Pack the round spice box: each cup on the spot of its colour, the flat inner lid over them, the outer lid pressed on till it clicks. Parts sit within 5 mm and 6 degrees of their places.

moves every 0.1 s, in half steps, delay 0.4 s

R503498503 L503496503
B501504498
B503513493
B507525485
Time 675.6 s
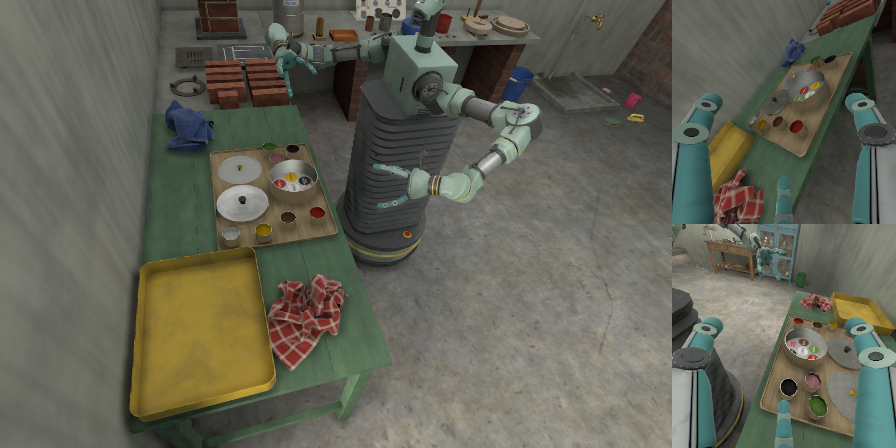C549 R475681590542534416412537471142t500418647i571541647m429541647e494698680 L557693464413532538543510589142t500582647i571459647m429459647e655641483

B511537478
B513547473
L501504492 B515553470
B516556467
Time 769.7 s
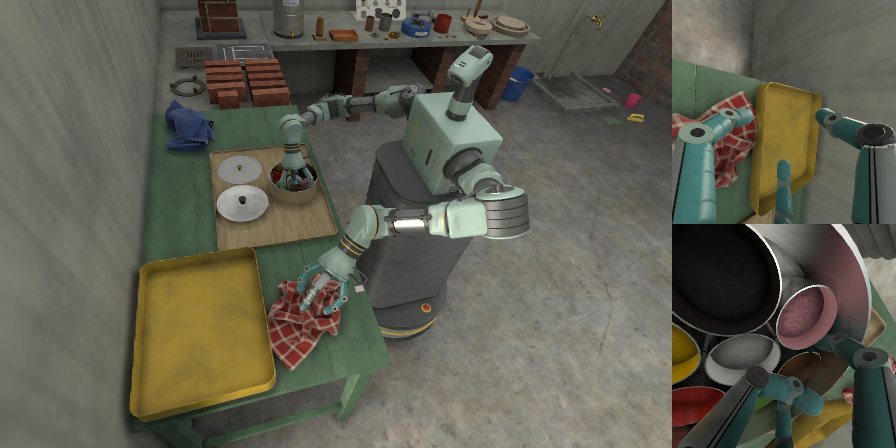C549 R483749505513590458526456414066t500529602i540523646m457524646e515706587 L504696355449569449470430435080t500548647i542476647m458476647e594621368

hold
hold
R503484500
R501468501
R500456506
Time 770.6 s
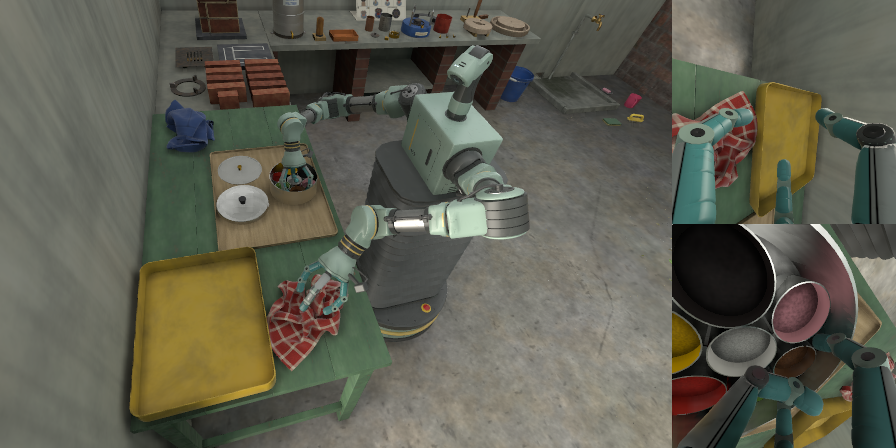C549 R483746505513590458527456414063t500529602i539522646m461522647e514704587 L504696355449569449470430435080t500548647i542476647m458476647e594621368

R490466552496514498500
R492478536499508499500
R494486521
hold
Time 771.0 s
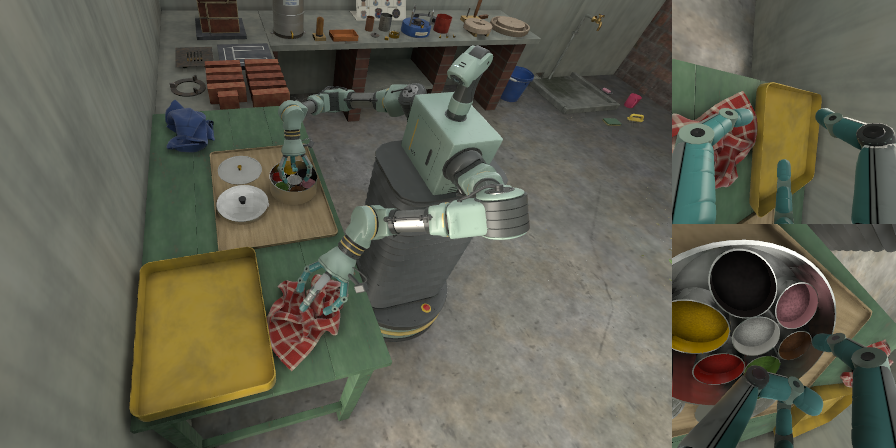C549 R481737511509589456519455413062t500529602i539522646m461522647e515700592 L504696355449569449470430435080t500548647i542476647m458476647e594621368

hold
R503498503
hold
hold
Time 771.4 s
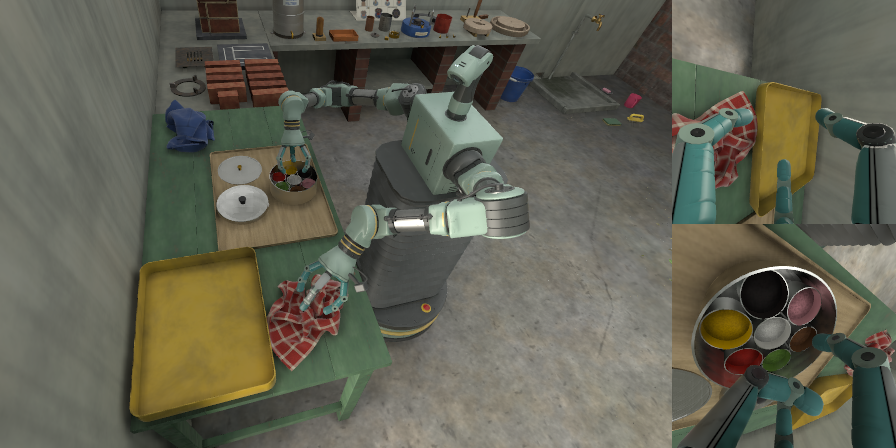C549 R480733517508589454515454413063t500529602i539522646m461522647e518697598 L504696355449569449470430435080t500548647i542476647m458476647e594621368

Ri488494501m513493500
Ri492496503m508495503
Ri492496503m508495503
Ri492495502m508495502
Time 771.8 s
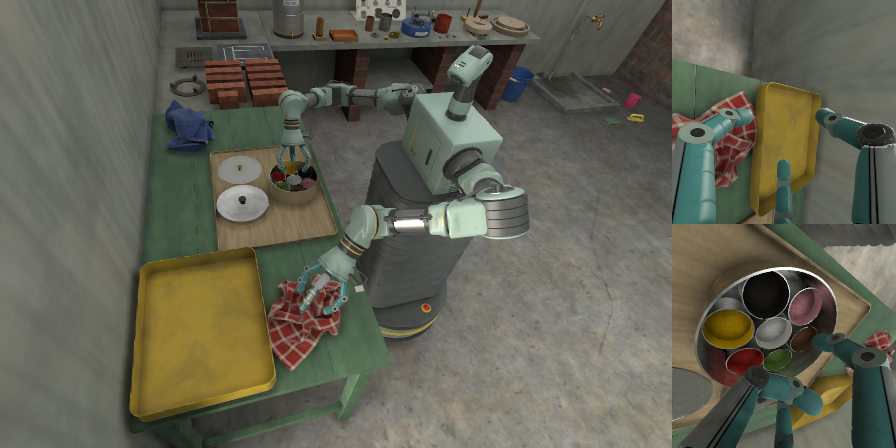C549 R480733517508589454515454413062t500529602i539522646m461522647e518697598 L504696355449569449470430435080t500548647i542476647m458476647e594621368

Ri490494501m511494500
Ri488493500m513493499
Ri487493498m513493498
Ri486492497m513493497
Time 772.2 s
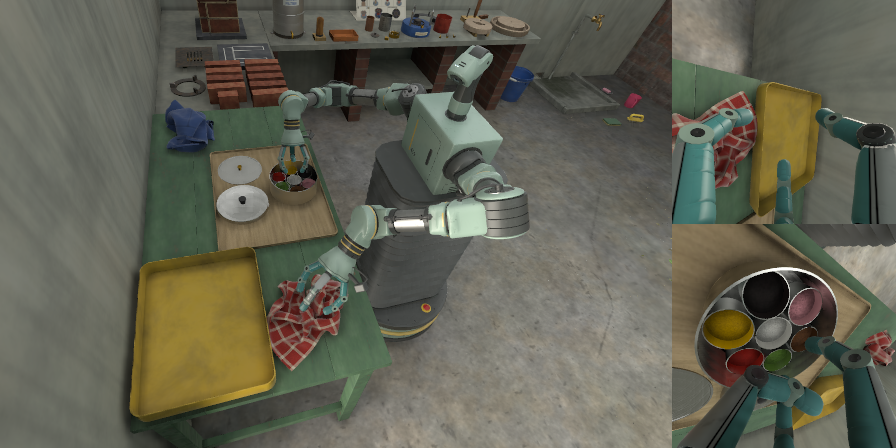C549 R480733517508589454515454413050t500529602i531518649m470517650e518697598 L504696355449569449470430435080t500548647i542476647m458476647e594621368

hold
hold
hold
R503498500m501499500
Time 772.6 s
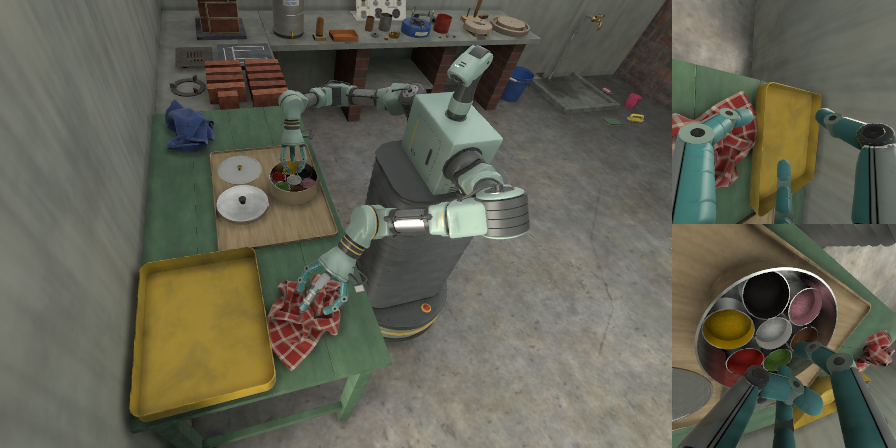C549 R480733517508589454515454413028t500529602i517510649m484509649e518697598 L504696355449569449470430435080t500548647i542476647m458476647e594621368

R504502499
R504506499504496502500
R504508499511492504500t500499499
R504508499
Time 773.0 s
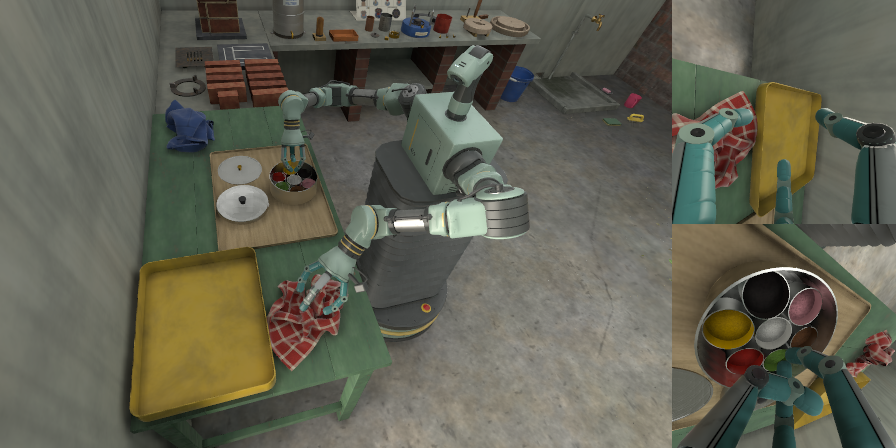C549 R480733517508589454515454413017t500529602i509505647m491505647e518697598 L504696355449569449470430435080t500548647i542476647m458476647e594621368

R504510499507496502500t500500499
hold
R504502502t500500501
Rt500500501
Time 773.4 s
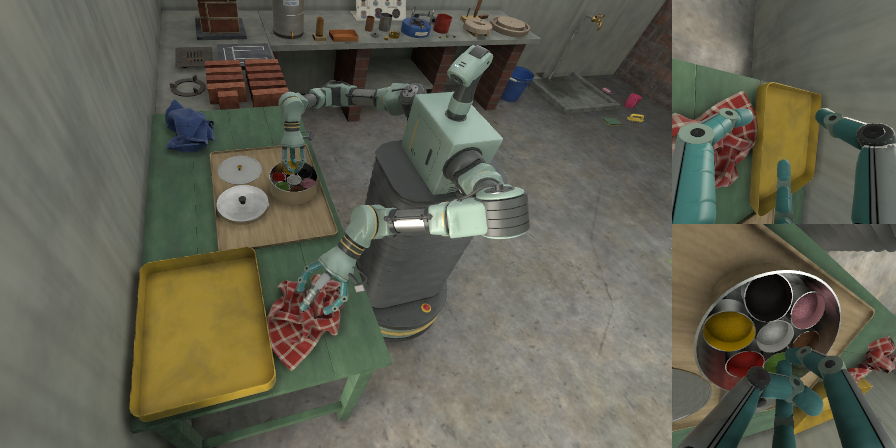C549 R480735517508590458518457411016t500528602i509505647m491505647e517697597 L504696355449569449470430435080t500548647i542476647m458476647e594621368

hold
hold
R499502496
R496510493t500500499
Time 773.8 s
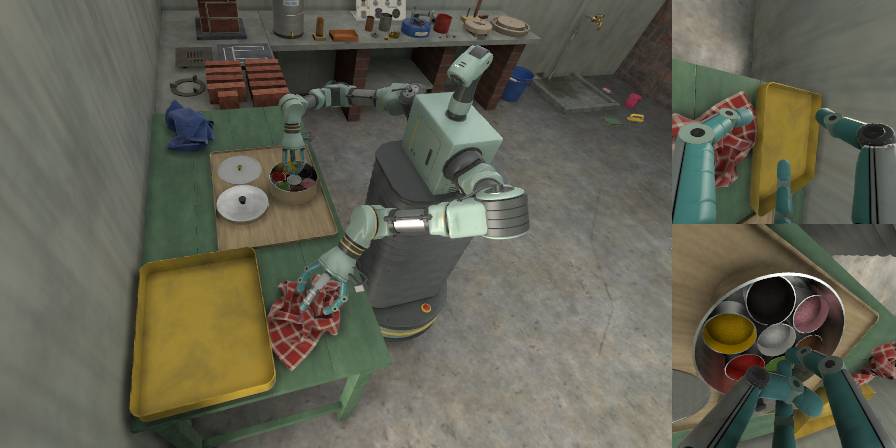C549 R480736517508591460519459411016t500528602i509505647m492505647e517697596 L504696355449569449470430435080t500548647i542476647m458476647e594621368

R496524493t500500498
R499536499
R501536501
R503530503t500500501
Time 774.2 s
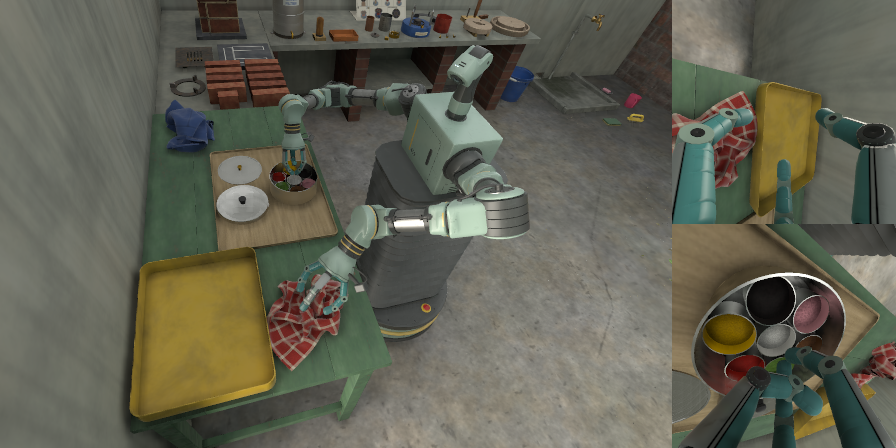C549 R480737517508591460519459411016t500528602i509505647m492505647e517697596 L504696355449569449470430435080t500548647i542476647m458476647e594621368

R501520501500502500500
R501512499t500500502
R496504493
R492498491
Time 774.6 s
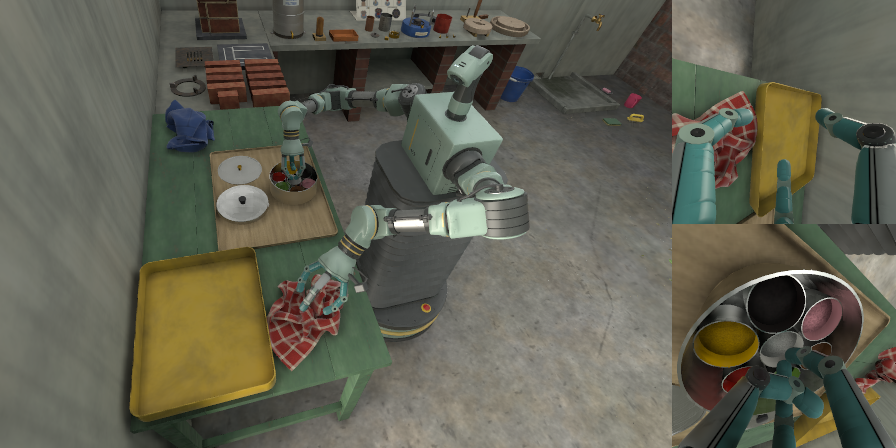C549 R480743516508591460519459411016t500528600i509505647m492505647e517700595 L504696355449569449470430435080t500548647i542476647m458476647e594621368

R493496493
Rt500500499
Rt500500498
hold
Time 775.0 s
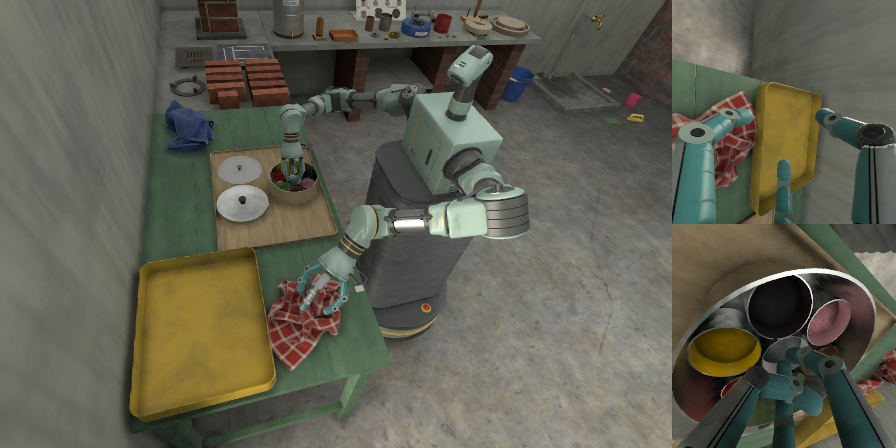C549 R479746516508591460518459410016t500528602i509505647m492505647e518702595 L504696355449569449470430435080t500548647i542476647m458476647e594621368

hold
R500498500t500500501
R499498499
Rt500500502
Rm499500500
hold
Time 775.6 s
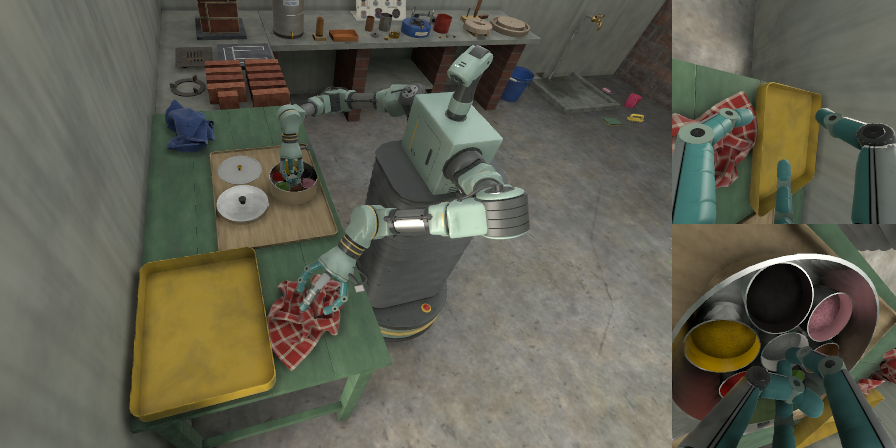C549 R478745515508591460518459411016t500528600i509505647m492505647e517701593 L504696355449569449470430435080t500548647i542476647m458476647e594621368

Rm498501500
Rt500500498
R504496502
R505494503m500500501
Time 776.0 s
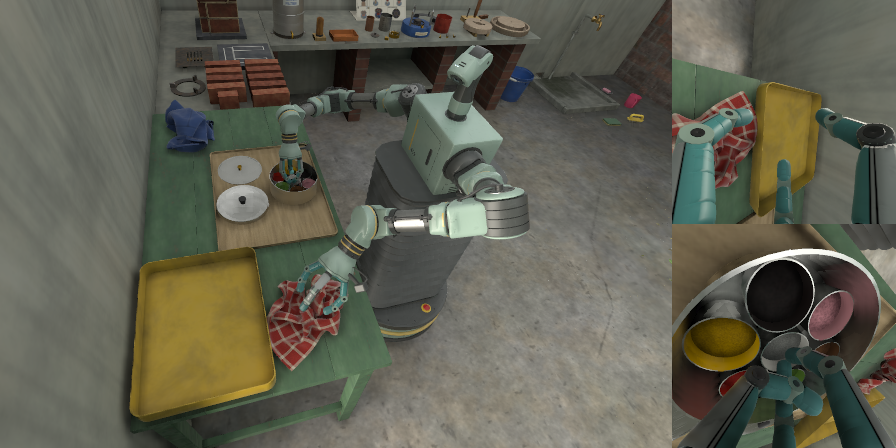C549 R478745515508591460518459410016t500528602i509505647m492505647e517701593 L504696355449569449470430435080t500548647i542476647m458476647e594621368

R505486503m501500500
R504472504
R503458503t500500501
R501450501t500500502
R501456499
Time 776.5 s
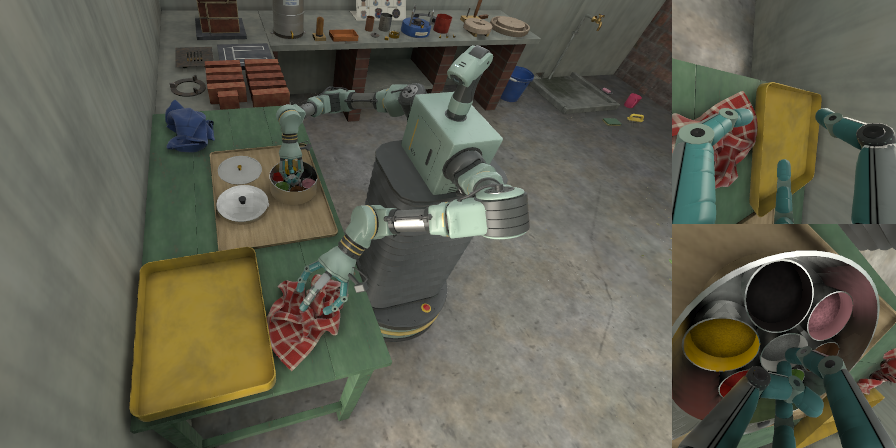C549 R478745515508591460518459411017t500528601i509505647m490505646e517701593 L504696355449569449470430435080t500548647i542476647m458476647e594621368

hold
R503490500
Rt500500498
hold
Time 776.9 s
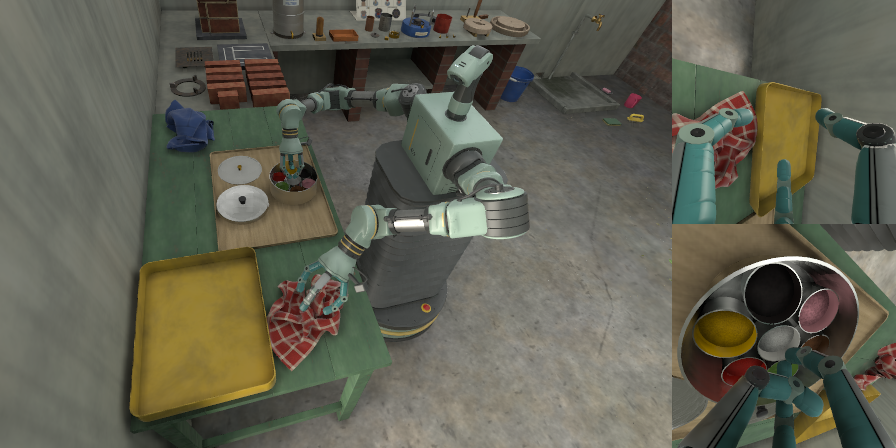C549 R478740515508591460518459410016t500528601i509505647m491505647e516698594 L504696355449569449470430435080t500548647i542476647m458476647e594621368

R500496503
R491488505
R478480511497502500500
R455478521494514500500t500500501
R434484531490526498500t500500502
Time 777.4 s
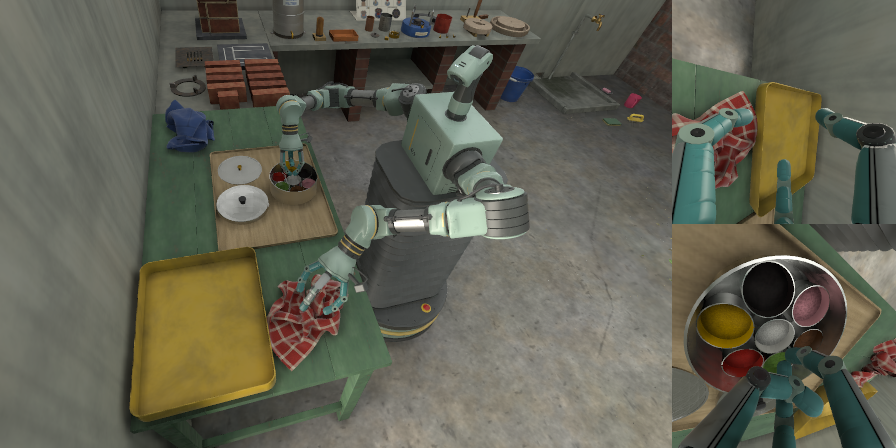C549 R479736515508591460518459410016t500528601i509505647m491505647e515697594 L504696355449569449470430435080t500548647i542476647m458476647e594621368

R421494538489534499500
R418502540487536501500
R418506540487538501500
R420508539486538502500t500500498
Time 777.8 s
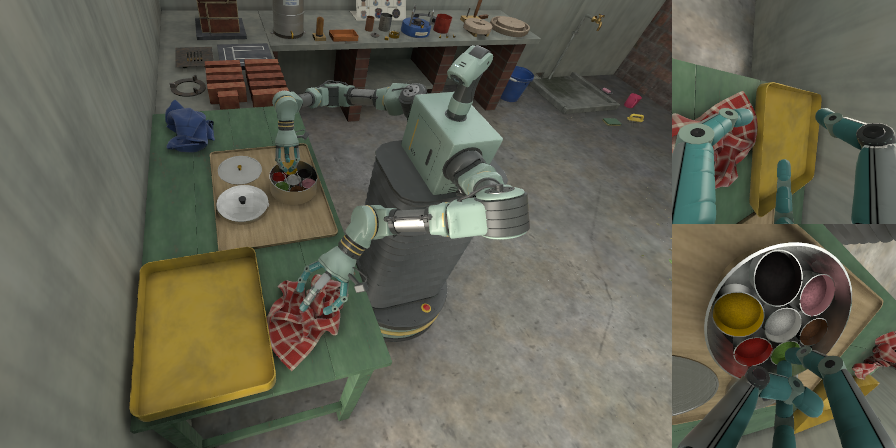C549 R472733518506590458513457411016t500528601i509505647m491505647e515695594 L504696355449569449470430435080t500548647i542476647m458476647e594621368

R421512538487538503500
R423516536487538503500
R421516535488540505500
R423520536487540506500t500500501
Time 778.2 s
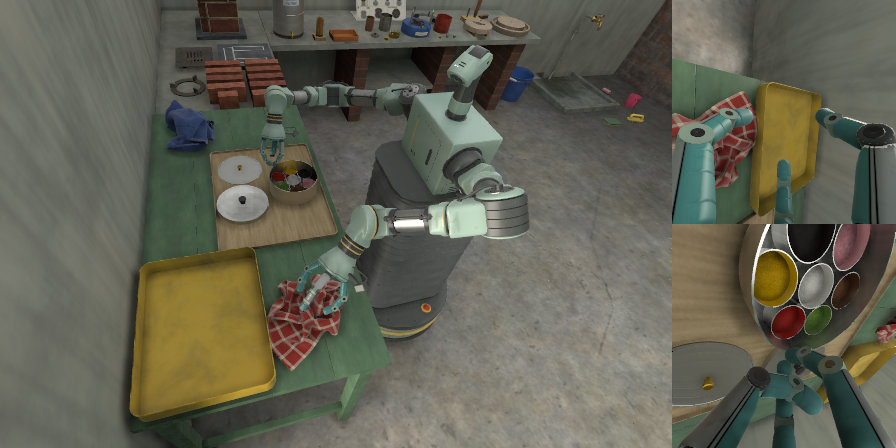C549 R456733525496586450492450414016t500528603i509505647m491505647e515696595 L504696355449569449470430435080t500548647i542476647m458476647e594621368

R424524535488538508500
R427528532488536508500t500500502
R437530529491528505500t500500501
R452530521496518504500
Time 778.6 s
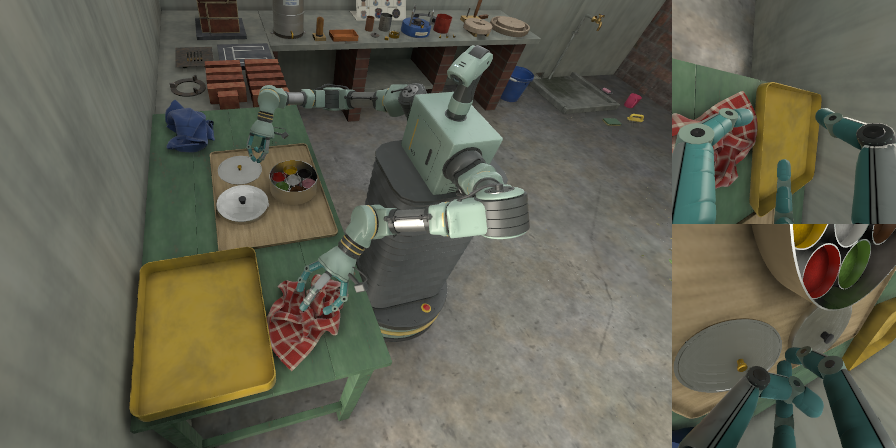C549 R440737532481582445472442423016t500528601i509505647m491505647e515699593 L504696355449569449470430435080t500548647i542476647m458476647e594621368

R469522514
R486516505t500500499
Rt500500498
R503502500
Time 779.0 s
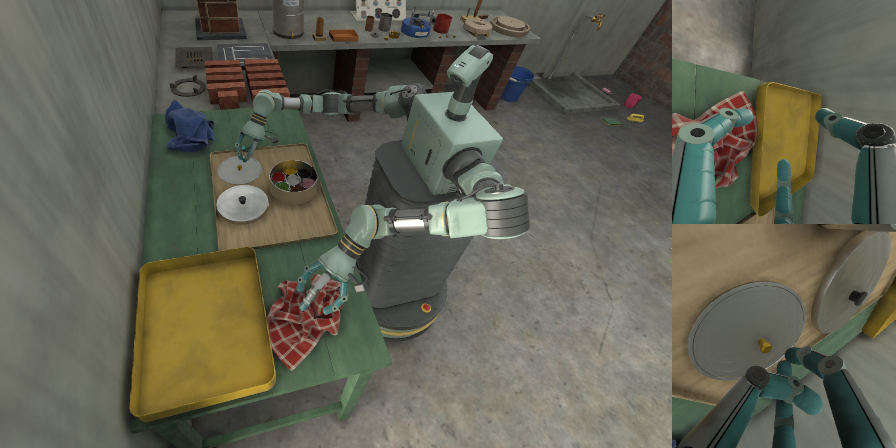C549 R427743538467577445459436435016t500528603i509505647m491505647e515703589 L504696355449569449470430435080t500548647i542476647m458476647e594621368

hold
Rt500500501
hold
Rt500500502
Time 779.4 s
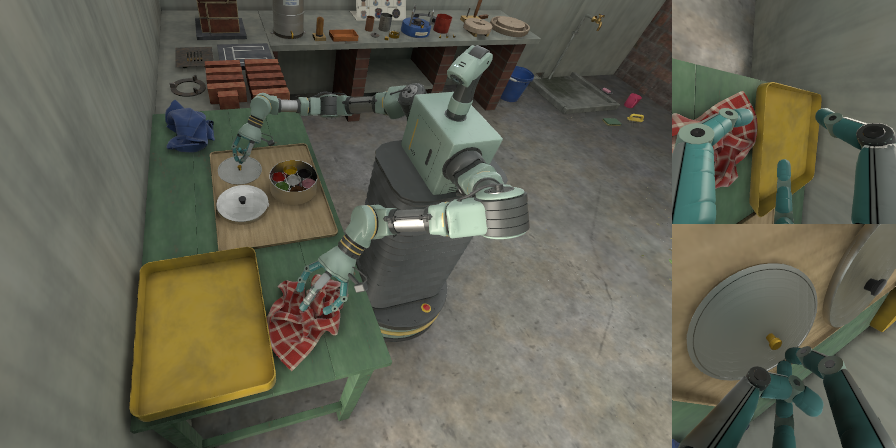C549 R423746539465576446459436436016t500528601i509505647m491505647e513704585 L504696355449569449470430435080t500548647i542476647m458476647e594621368

Rt500500501
R504496499
hold
Rt500500499
R501496499t500500498
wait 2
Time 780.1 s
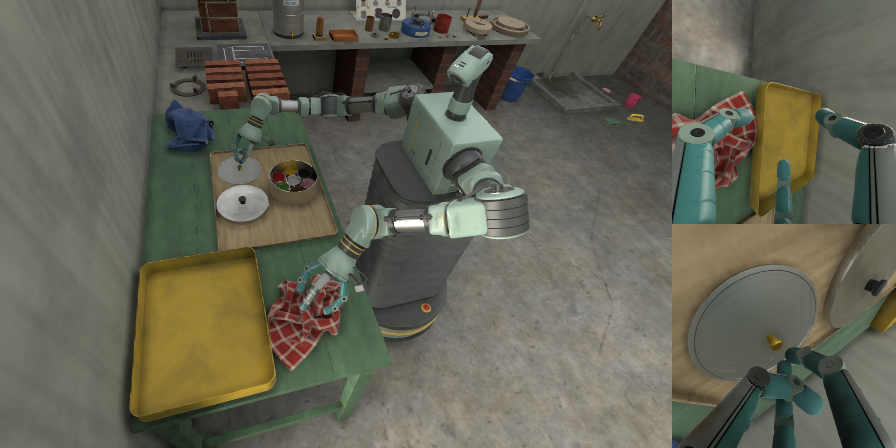C549 R424746539465577446459436436016t500528602i509505647m491505647e513704586 L504696355449569449470430435080t500548647i542476647m458476647e594621368

Rt500500501i509505499m491505499
hold
Rt500500502i509505499m491505499
Ri511507501m488506501
Ri511507501m488506501
Ri509505501m491505501
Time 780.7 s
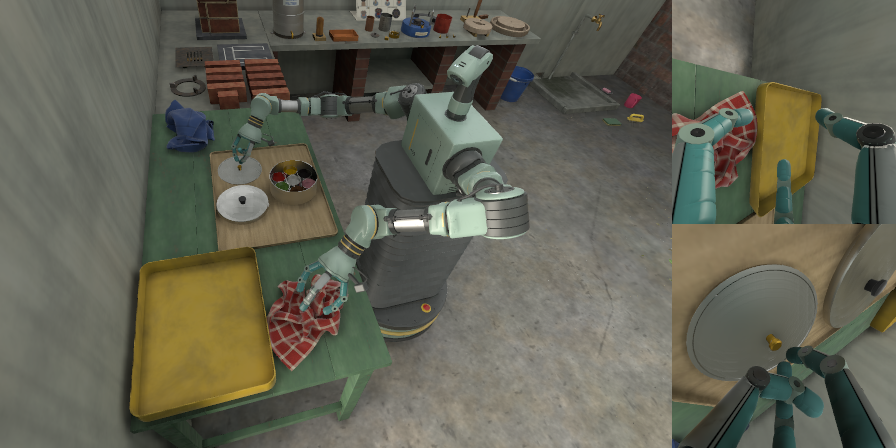C549 R423746539465577446459436436018t500528601i510506646m490506646e513704585 L504696355449569449470430435080t500548647i542476647m458476647e594621368

hold
hold
hold
hold
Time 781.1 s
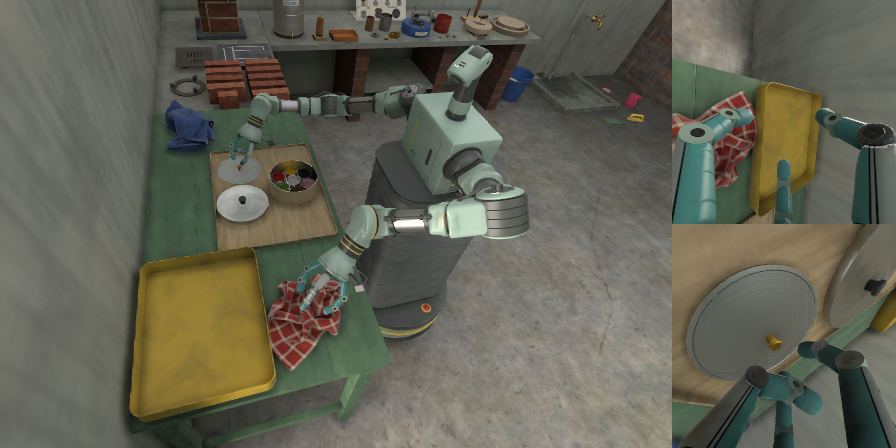C549 R423746539465577446459436436041t500529603i524514647m475514646e513704585 L504696355449569449470430435080t500548647i542476647m458476647e594621368

R504510502500502500500
R504524504
R503532503
R501530501
R503524500
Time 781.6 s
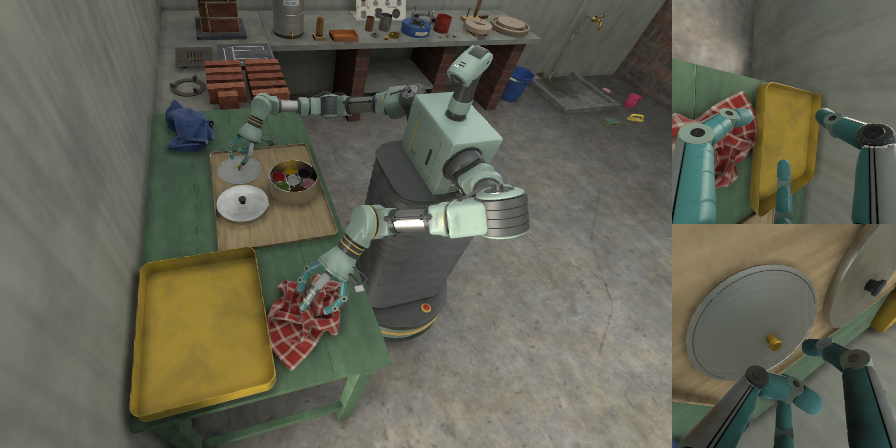C549 R423746539465577446459436436045t500528603i528516647m472516647e513704585 L504696355449569449470430435080t500548647i542476647m458476647e594621368

R503516500
R503508500
hold
hold
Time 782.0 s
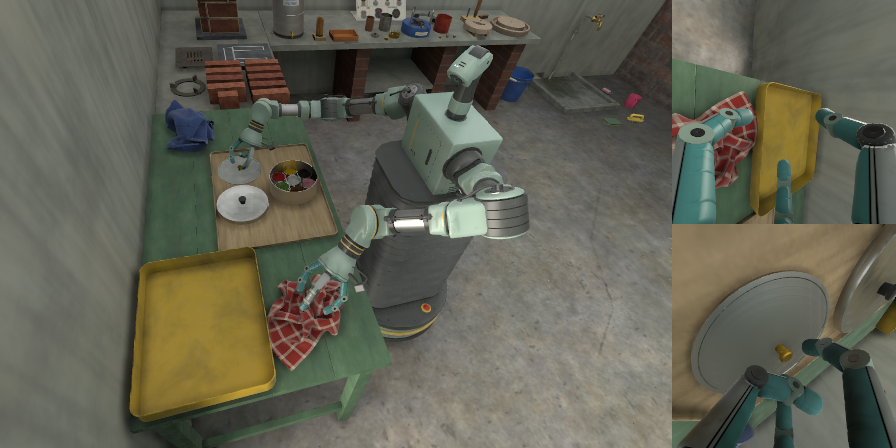C549 R423752539465577446458436436046t500529603i528516647m472516647e514706584 L504696355449569449470430435080t500548647i542476647m458476647e594621368

hold
Ri491495500m509495500
Ri490494501m510495501
Ri490494501m510494501
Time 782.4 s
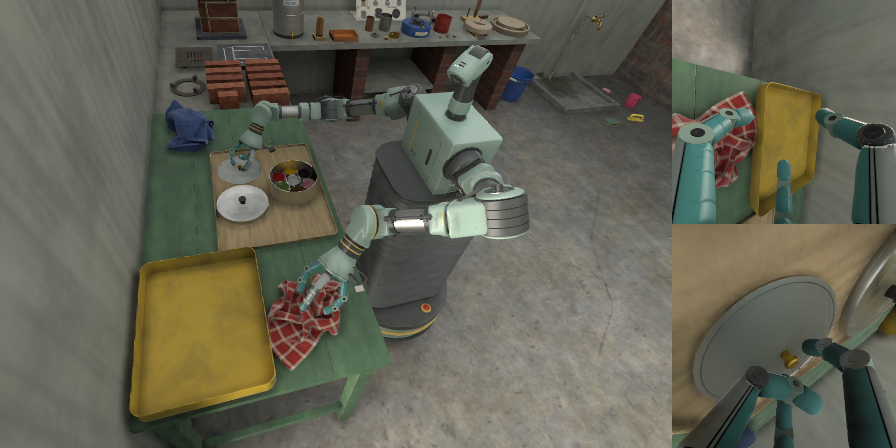C549 R424754539465577446458436436045t500529603i528516647m472516647e514707584 L504696355449569449470430435080t500548647i542476647m458476647e594621368

Ri491495500m509495500
Ri494497499
hold
R503496500i495497498m504498499
Ri493496496m506497497
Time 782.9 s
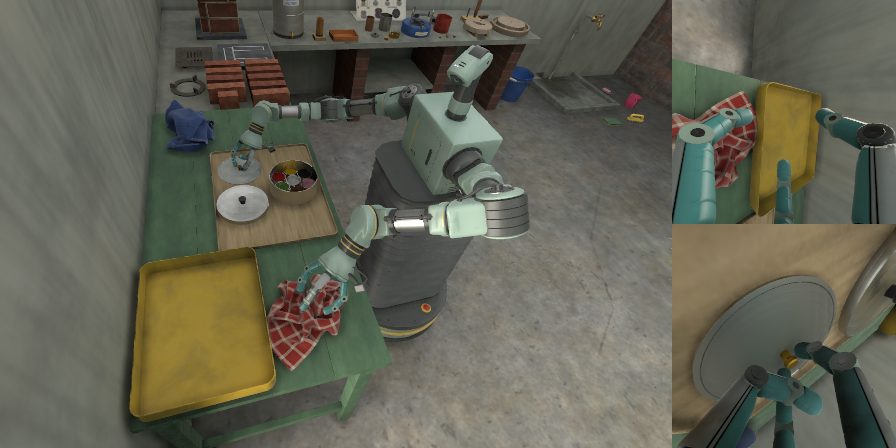C549 R424754539465577446458436436031t500528603i518510648m482511648e514707584 L504696355449569449470430435080t500548647i542476647m458476647e594621368

Ri491496495m507497496
Ri490497495m509497495
Ri489498495m510498495
Ri488500496m511500496
hold
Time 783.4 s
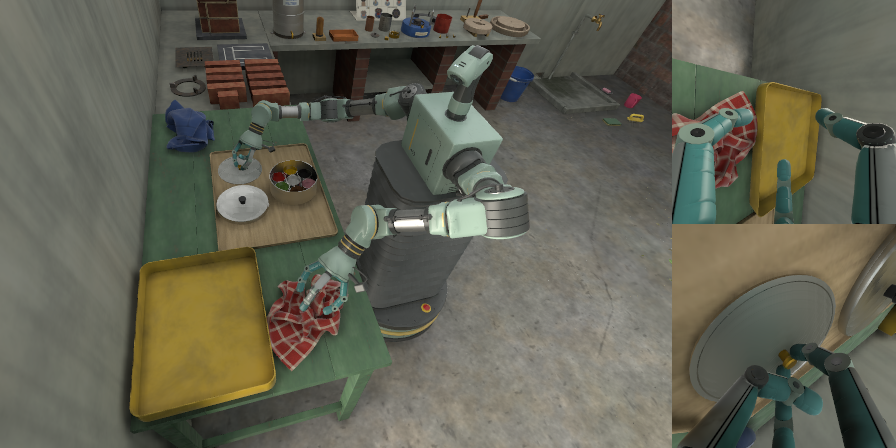C549 R424754539465577446458436436025t500529603i515507647m485507647e514707584 L504696355449569449470430435080t500548647i542476647m458476647e594621368

R503488500
R503472500e495496497
R507442499500496500500
R514414495500488500500
R529394490500478500500
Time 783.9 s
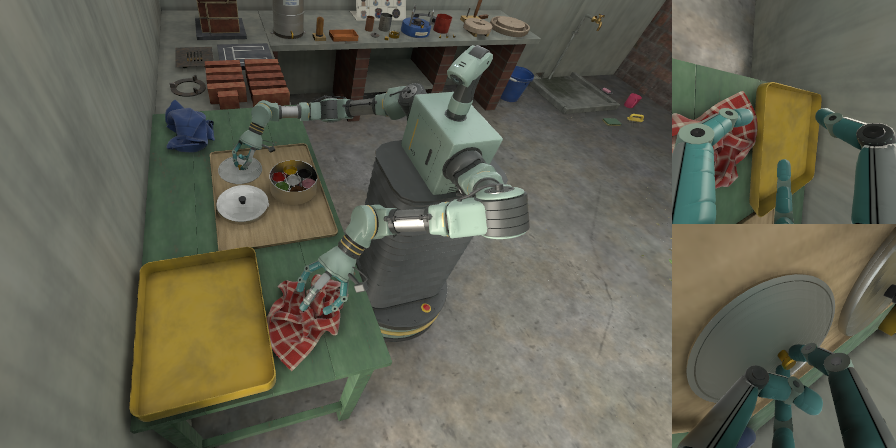C549 R424754539465577446458436436024t500529603i514507647m485507647e514707584 L504696355449569449470430435080t500548647i542476647m458476647e594621368

R549394483500470500500
R569410476500464500500
R587430468499462499500
R597448462499462499500
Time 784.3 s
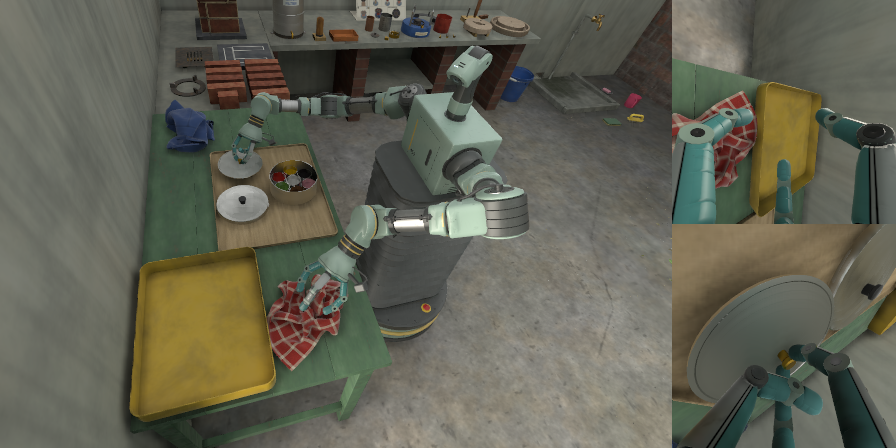C549 R425743539467577445461436434024t500528603i514507647m485507647e514704586 L504696355449569449470430435080t500548647i542476647m458476647e595621368

R606466460499464499500
R609480457500464500500
R610492456500464500500
R610502456499462499500
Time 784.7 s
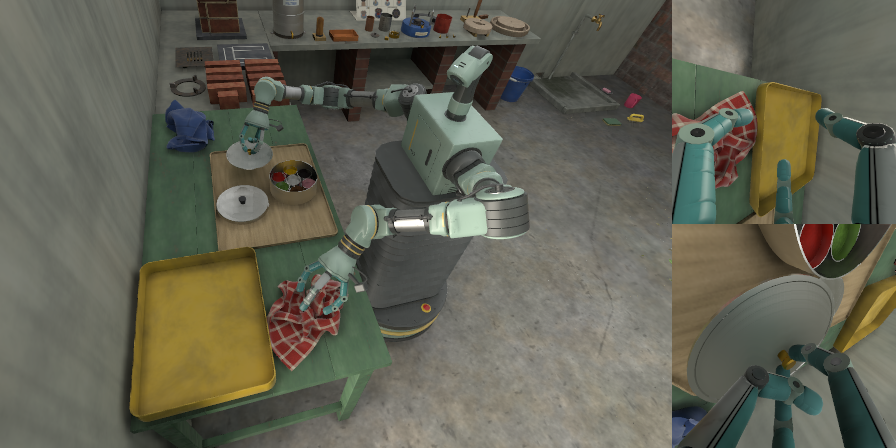C549 R436728534478577440475436428024t500529603i514507647m485507647e514697593 L504696355449569449470430435080t500548647i542476647m458476647e595621368

R610510456499462499500
R599512461499468499500
R581514468500480500500
R558512478500490500500
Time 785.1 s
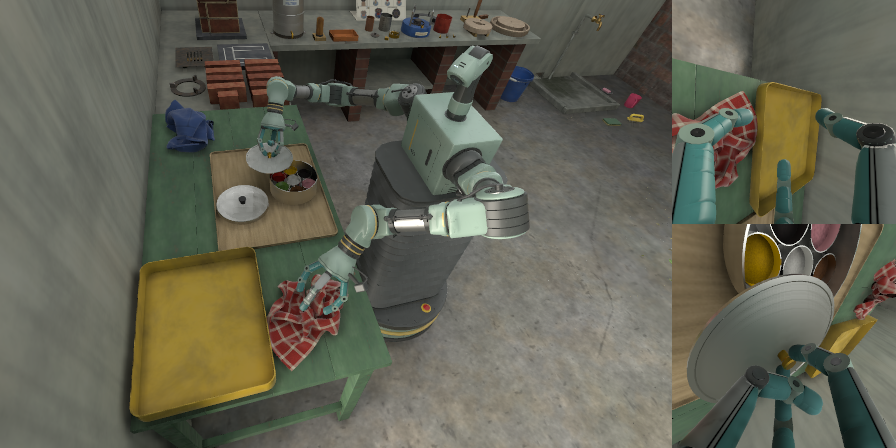C549 R459724525495577436494436423024t500528603i514507647m485507647e519698599 L504696355449569449470430435080t500548647i542476647m458476647e594621368

R536510487
R520504493499498499500
R509500498
hold
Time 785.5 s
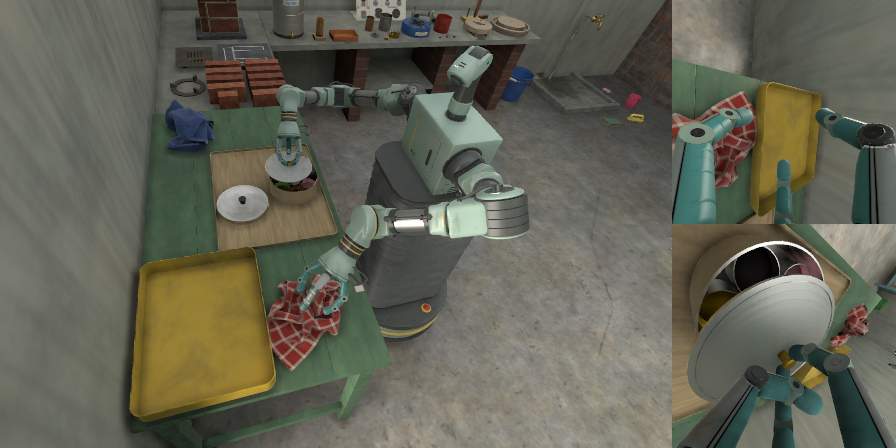C549 R477727518507577436508436424024t500529603i514507647m485507647e522701601 L504696355449569449470430435080t500548647i542476647m458476647e594621368

hold
hold
R503516503
R503534503
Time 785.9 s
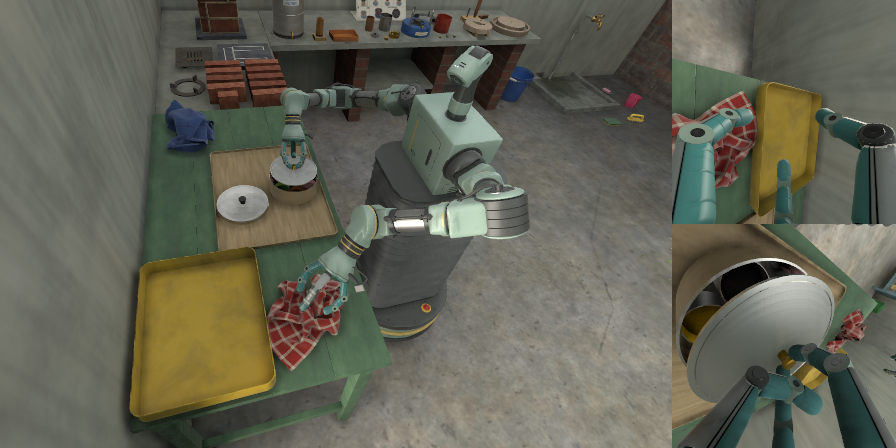C549 R480728517508577436509436424024t500528603i514507647m485507647e524702602 L504696355449569449470430435080t500548647i542476647m458476647e594621368

R503540503e509526492
R501530501
R501526499
R501528499
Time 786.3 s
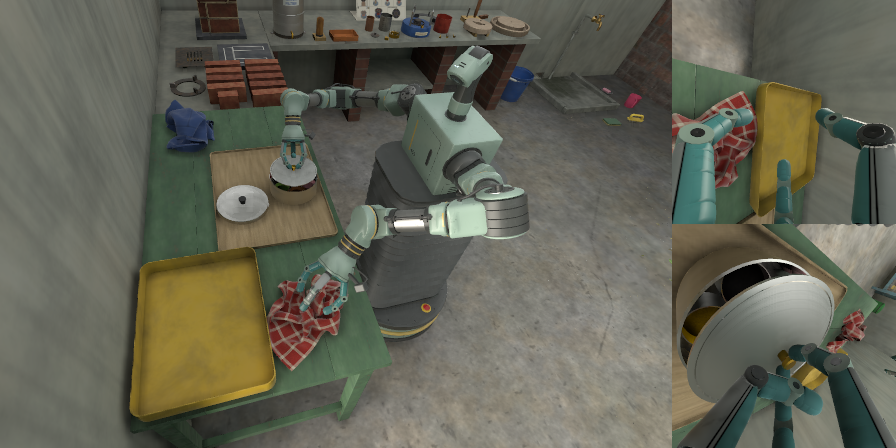C549 R480729517508577436509436424024t500529603i514507647m485507647e524702602 L504696355449569449470430435080t500548647i542476647m458476647e594621368

R503530500
R501526501
R501520501
R501510501
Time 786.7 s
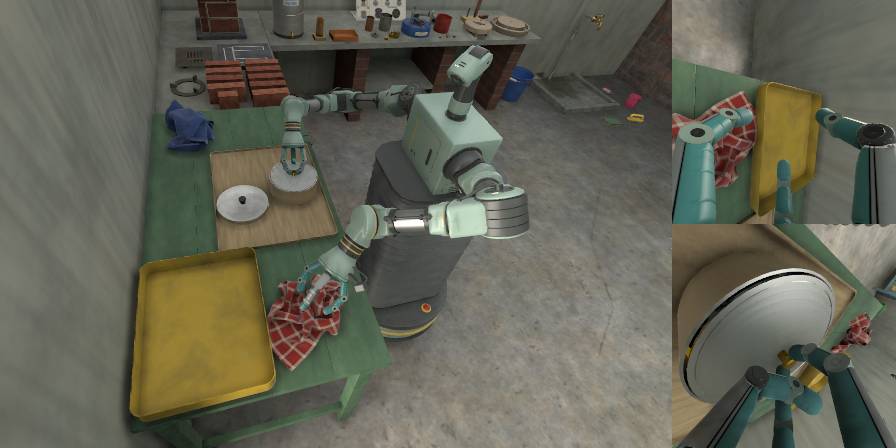C549 R480737517508576436509436424024t500529603i514507647m485507647e526706602 L504696355449569449470430435080t500548647i542476647m458476647e594621368

R503504500
hold
hold
hold
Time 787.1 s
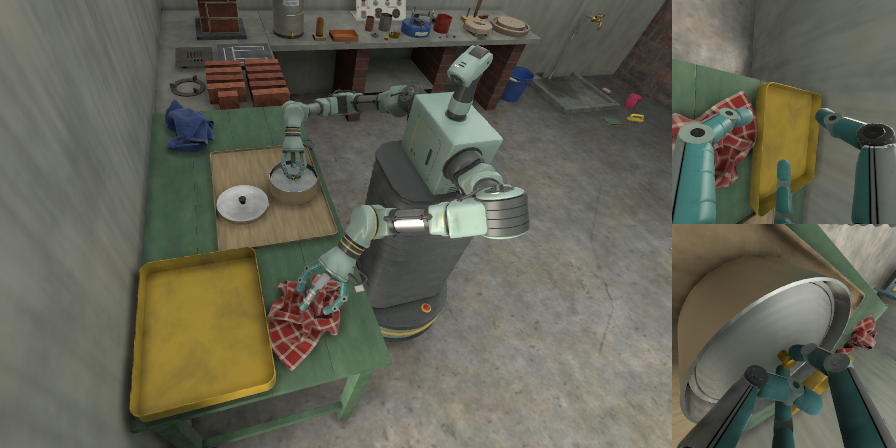C549 R480742517508576436509436424024t500528603i514507647m485507647e527709601 L504696355449569449470430435080t500548647i542476647m458476647e594621368

hold
R501500501
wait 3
Ri509505500m490506500
Ri508505499m492505499
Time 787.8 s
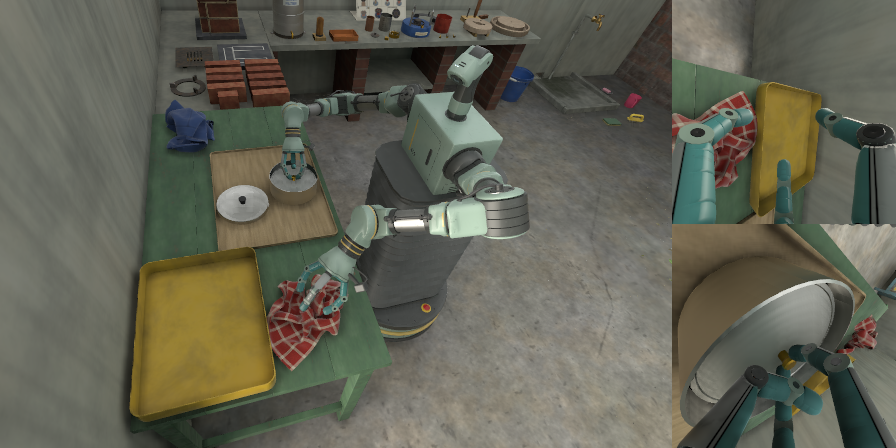C549 R480743517508576436509436424025t500528603i514507647m485508647e527709601 L504696355449569449470430435080t500548647i542476647m458476647e594621368

Ri509505498m491505498
Ri511506500m489506500
Ri508505501m493504501
Ri505503501m496502501
hold
